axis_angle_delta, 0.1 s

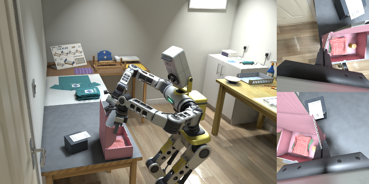R 535 -71 170, 50 19 -85, 36 -93 1, 2. L 529 202 197, 23 -7 -97, -31 -95 -1, 2. Base. Camera 772 1433 955, -27 -89 -38, -96 27 4

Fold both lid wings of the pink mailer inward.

right position: -0.9 1.2 -0.5; rotation: 0.06 -0.26 -0.96 13.2; gripper: 0.0
left position: -1.1 -1.2 -0.4; rotation: -0.05 -0.27 0.96 13.6; gripper: 0.0
base: 0.0 0.0 0.0
